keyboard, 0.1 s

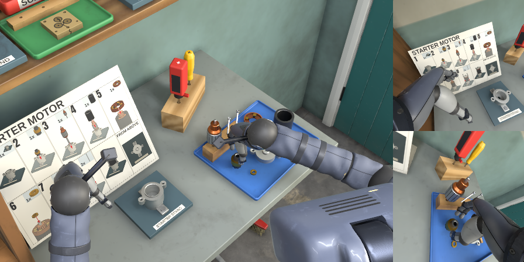R 125 1086 871, 0 100 0, -24 0 97, 40, tips 15 19 124, 24 74 125, 6 75 125, -10 40 66, -21 39 60. L -228 937 650, 28 92 27, 69 0 -73, 96, tips 15 12 123, 21 -106 124, 4 -106 125, -13 -107 122, -28 -104 102. Base. Camera 1145, 1 75 66, 100 -1 0

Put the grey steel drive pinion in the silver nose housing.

-
